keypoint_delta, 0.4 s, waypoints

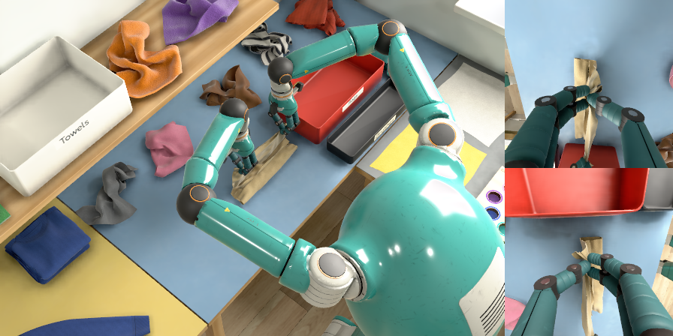R 35 1510 1193, 3 100 -3, 76 -4 -64, 0, tips 0 -6 144, 12 6 146, -12 4 145. L -87 1503 1051, 3 100 -1, -77 3 64, 0, tips 0 6 143, 12 -7 145, -12 -7 145. Base. Camera 1614, -3 82 57, 100 4 0

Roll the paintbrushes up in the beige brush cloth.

R501501498t500507497i500495498m500495498 L502501498497500502504500497t500495497i500504498m500505498 B500500500
